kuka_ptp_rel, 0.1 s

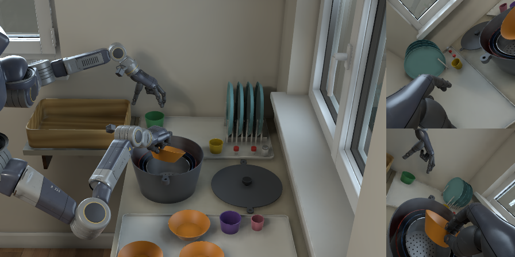R joints 9 62 -69 84 48 -49 14, 531 155 194, 19 29 -94, 55 76 35, 0, tips 15 43 123, 23 52 126, 7 53 125, -10 43 56, -22 42 51. L joints 82 77 -74 76 86 -67 -21, 503 501 191, -1 0 -100, -99 17 1, 96, tips 15 10 124, 24 -104 125, 6 -104 125, -10 -40 66, -22 -39 59. Torso joints 586. Base. Camera 503 -1396 1206, 8 85 -51, 100 -9 1

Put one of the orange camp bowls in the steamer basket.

R: PTP_REL {A1 -0.14, A2 -1.35, A3 -0.76, A4 -1.49, A5 -0.18, A6 1.30, A7 -0.80}
